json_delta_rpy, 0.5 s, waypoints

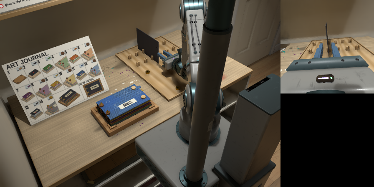R 601 -246 94, 100 0 0, 0 -100 -1, 28. Base. Camera -355 493 863, 64 -39 -66, -56 -83 -5

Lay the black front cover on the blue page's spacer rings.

{"arm": {"position": {"x": 43.8, "y": -0.3, "z": -12.0}}}
